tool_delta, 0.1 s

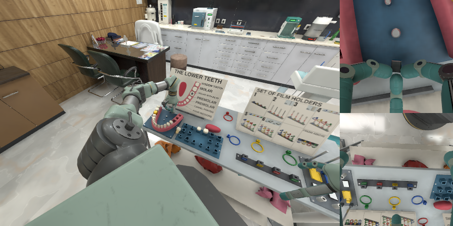R 405 392 59, 0 100 0, -58 0 82, 142, tips 0 -82 147, 71 41 147, -71 41 147. L 10 622 619, -5 99 -11, -98 -2 21, 7, tips 0 15 133, 13 -8 133, -3 -2 130. Base. Head 54 46. Camera 647, 0 72 69, 100 0 0

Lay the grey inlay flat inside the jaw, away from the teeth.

R500500500500500500500 L496504513498509500493t500496498i498505498m500500500 B500500500 E500500
